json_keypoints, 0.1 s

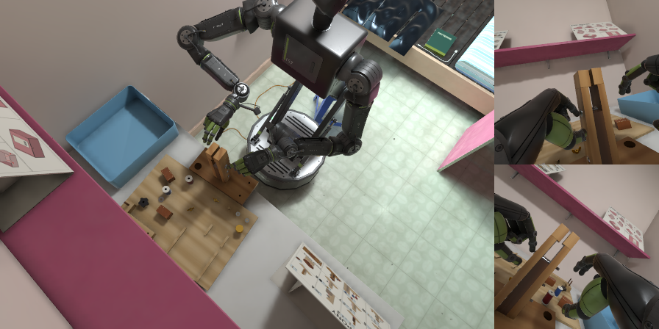R 495 -91 159, 76 10 -65, 64 8 76, 66, tips 15 6 125, 24 87 126, 6 88 126, -10 40 66, -21 39 60. L 520 41 149, 63 -54 -55, -68 -5 -73, 15, tips 15 -25 124, 15 -68 126, 7 -43 74, -10 -40 66, -21 -39 59. Base. Camera 803 361 1261, -27 -24 -93, -67 74 1
{"right": {"points": [404.5, -102.4, 236.7, 467.7, -94.1, 126.2, 523.1, -87.3, 192.2], "thumb": [15.0, 6.0, 124.6], "index": [23.9, 87.3, 125.7], "middle": [6.5, 87.7, 125.6], "ring": [-9.8, 40.2, 65.8], "little": [-21.5, 38.8, 59.8]}, "left": {"points": [444.0, 106.0, 215.9, 508.3, 40.2, 136.8, 532.1, 42.1, 162.2], "thumb": [15.1, -25.5, 124.4], "index": [15.1, -67.6, 125.8], "middle": [6.7, -43.1, 73.8], "ring": [-10.3, -40.2, 66.1], "little": [-21.2, -39.3, 59.3]}, "base": [0.0, 0.0, 0.000]}

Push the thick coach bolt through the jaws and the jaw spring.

{"right": {"points": [404.6, -102.7, 236.6, 467.8, -94.5, 126.1, 523.2, -87.7, 192.1], "thumb": [15.0, 6.2, 124.6], "middle": [6.4, 88.5, 125.6], "ring": [-9.8, 40.1, 65.7], "little": [-21.3, 38.8, 59.8]}, "left": {"points": [451.5, 106.4, 225.1, 507.4, 39.9, 140.6, 533.4, 42.0, 163.1], "thumb": [15.2, -25.4, 124.2], "index": [14.9, -67.3, 125.4], "middle": [6.6, -43.1, 73.6], "ring": [-10.3, -40.2, 66.2], "little": [-21.6, -39.4, 58.5]}}
